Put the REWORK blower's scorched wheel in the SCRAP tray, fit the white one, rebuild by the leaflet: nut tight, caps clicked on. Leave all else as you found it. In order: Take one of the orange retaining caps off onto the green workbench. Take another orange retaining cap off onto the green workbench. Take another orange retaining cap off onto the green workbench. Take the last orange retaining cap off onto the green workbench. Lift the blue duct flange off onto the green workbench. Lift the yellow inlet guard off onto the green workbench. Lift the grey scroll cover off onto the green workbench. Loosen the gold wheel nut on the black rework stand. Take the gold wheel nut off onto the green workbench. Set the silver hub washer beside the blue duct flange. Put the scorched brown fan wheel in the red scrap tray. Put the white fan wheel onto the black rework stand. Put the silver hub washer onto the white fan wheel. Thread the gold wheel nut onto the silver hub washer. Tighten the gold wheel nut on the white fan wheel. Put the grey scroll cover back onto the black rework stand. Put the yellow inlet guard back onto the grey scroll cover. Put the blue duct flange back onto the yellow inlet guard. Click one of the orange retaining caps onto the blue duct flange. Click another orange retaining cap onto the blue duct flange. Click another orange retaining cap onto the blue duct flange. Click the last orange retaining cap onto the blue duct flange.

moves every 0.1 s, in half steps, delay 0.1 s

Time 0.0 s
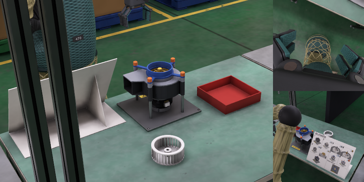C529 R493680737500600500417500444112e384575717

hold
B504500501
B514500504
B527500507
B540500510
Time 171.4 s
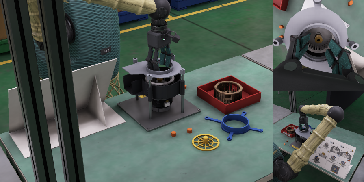C529 R515694653500600500429500430061e403600634

hold
hold
R500498502
hold
hold
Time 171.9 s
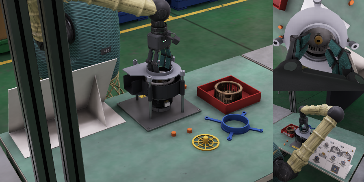C529 R516695653500600500429500430061e404600634

hold
R500506500
R500516500e504510491
R500524502
R500528502
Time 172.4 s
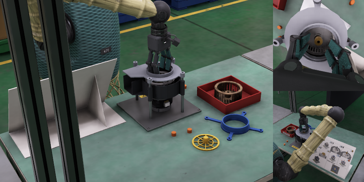C529 R516698653500600500429500430061e405601633

R500522502
R500514500
hold
R500502500500500500500
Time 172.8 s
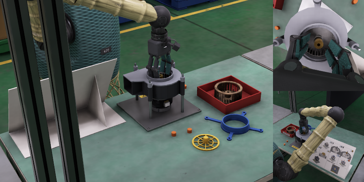C529 R516702653500600500429500429061e406602632

hold
hold
R500502500500500500490
R500502500500500500490
R500502500500500500490
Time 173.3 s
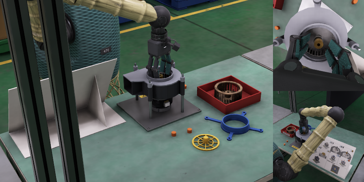C529 R515702653500600500429500429053e406602632

R500498502500500500485
R500498502
hold
hold
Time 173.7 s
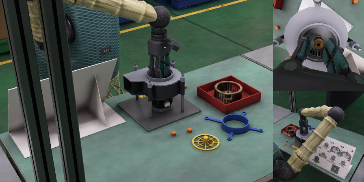C529 R516702653500600500429500429040e406602632

hold
hold
hold
R500502500
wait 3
R500484500
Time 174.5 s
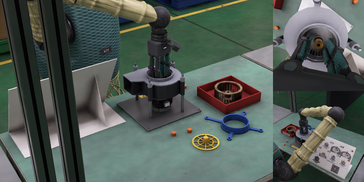C529 R515702653500600500429500429040e406602632

R500466500e491494504
R504444497e485490507
R508434488500500500493e488488510
R522446466e501496504
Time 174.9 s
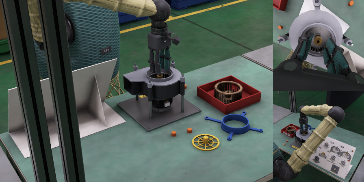C529 R516691652500600500429500429040e403600634

R536474441500502500500e521510492
R549506420e538524483
R555530411e549534479
R555542411498502500500e553540478
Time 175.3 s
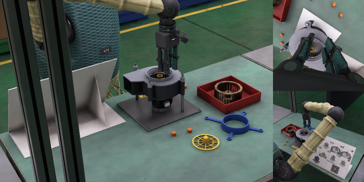C529 R526691636500600501428500430033e410604631

R554550413e555542478
R552554416e553546476
R552558418e555548478
R550560418498502498500e555552480
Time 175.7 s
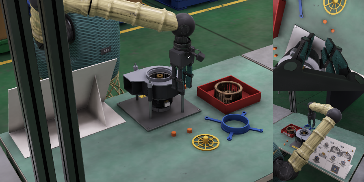C529 R537702617499600501428500431033e422615626

R551562420e556554482
R549564420498502498500e558558484
R547566422e558560485
R545568431e555560488
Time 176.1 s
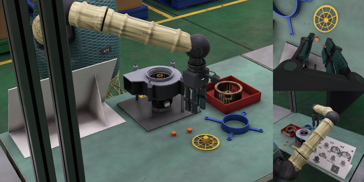C529 R548715600499600501427500432033e435627622

R538566440498502498500e549556491
R526554461e533542494
R513538481
R503518495
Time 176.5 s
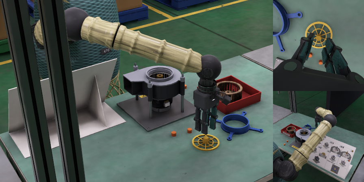C529 R553727590500600500426500433033e442637621

hold
hold
R500512500
R500524502
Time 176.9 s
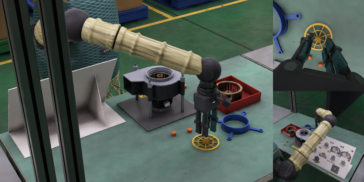C529 R553728590500600500426500433033e442637621

R500536502
R502542500
R500536500
R500522502e501516494
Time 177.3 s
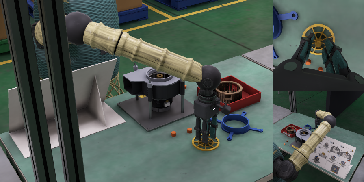C529 R554737590500600500426500433033e444641620

R500508502e499512494
Re500504498
hold
R500498502500502500475
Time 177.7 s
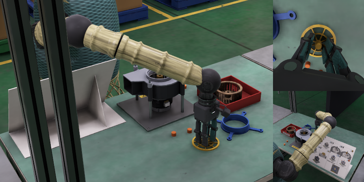C529 R554738590500600500426500433033e444642619

hold
R500500500500500500500
hold
hold
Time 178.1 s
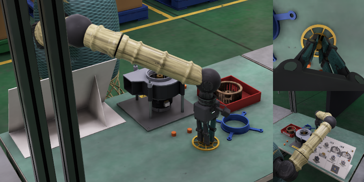C529 R554738590500600500426500433014e444642619

hold
R500486500
R498468502
R497436507
R494412513e482456511
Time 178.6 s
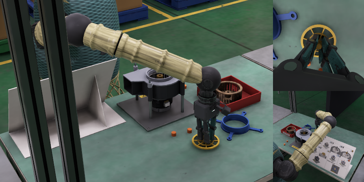C529 R553733591500600500426500433013e443638620

R486398525500502500500e472448511
R478400536e464442515
R468406548502502502500e458438516
R462414562502502502500e452438517
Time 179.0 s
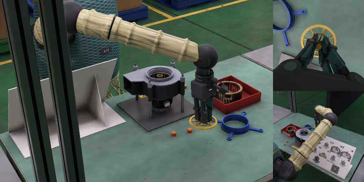C529 R551714596501600499425500434013e437629623

R458426573e446440518
R451436580500502502500e444444518
R448444584e442448518
R446452587e443452520
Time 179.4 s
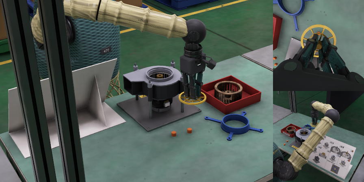C529 R541698611500600499424500435013e425615626

R445462589502502502500e445456520
R444468593e447458520
R444472595e447462520
R444478595502502502500e451466521
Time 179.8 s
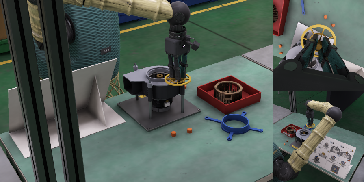C529 R528688632500600499424500436013e410603632

R445488591e455470520
R450498582e462476517
R465512557502502502500e479488510
R483520529
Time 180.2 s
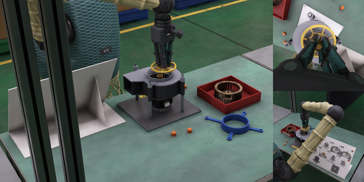C529 R517686651500600499423500436013e402597636

R494516511
R498506502
hold
hold
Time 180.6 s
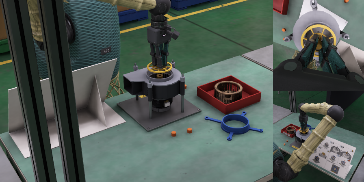C529 R515689653500600500422500437013e402598636

R502514502
R500526502
R500530502
R500526500
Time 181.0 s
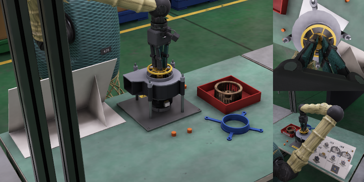C529 R515692653500600500422500437013e403598636

R500520500e504508491
R500516502e503508491
hold
R500504500
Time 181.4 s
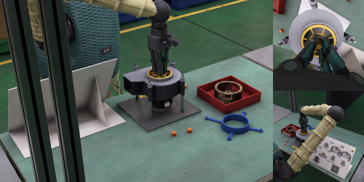C529 R515697653500600500422500437013e404600634

R500504500
hold
R500504500500500500519
hold
hold
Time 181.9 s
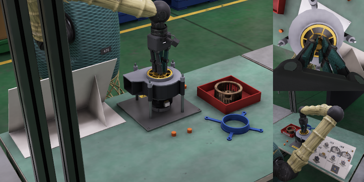C529 R515697653500600500422500437013e404600634

hold
hold
hold
hold
R500488500
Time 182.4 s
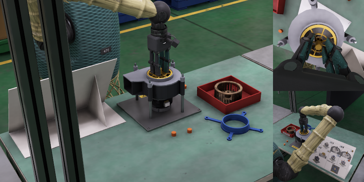C529 R515697653500600500422500437033e405600634

R500472500
R504450499
R509438496500500500540e492488512
R530448486500502500540e513496506
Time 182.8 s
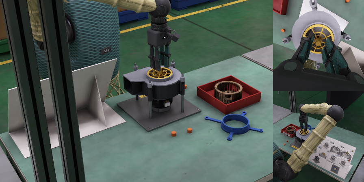C529 R516688653500600500422500437037e403597636

R554470472500502500540e539502503
R574496460500502500540e565512499
R586514456498502500534e578522494
R589526454e584528493
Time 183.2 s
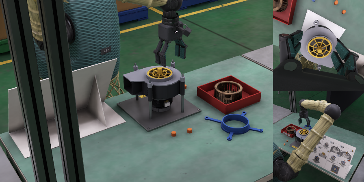C529 R531685645500600500421500438110e415600636

R589532454e584534495
R587538454e582538495
R585542454500502498500e582542495
R585544454e581544498
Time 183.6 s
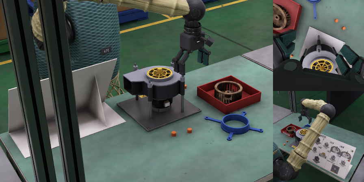C529 R549692635499600501421500439112e434608635

R584548457e581548500
R582550457e579554500
R580554457498502498500e578558502
R576560458e576562505
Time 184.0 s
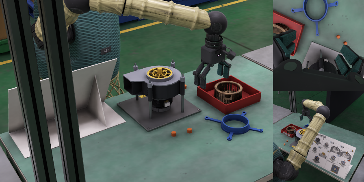C529 R567703625499600501420500439112e451620635

R572566461e574564505
R567574466498502498500e568568506
R559580469e560568508
R543584478e547564502
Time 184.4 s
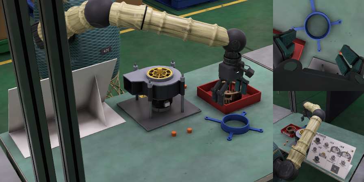C529 R582718617499600501420500440112e467635637

R528580485
R513560494
R504538499
R500516500498502498500
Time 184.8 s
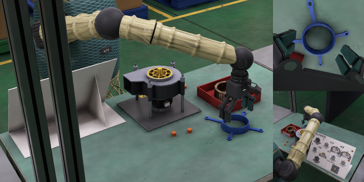C529 R586731615499600500420500440112e472643637

hold
R500500500
hold
R500502500
R500508500
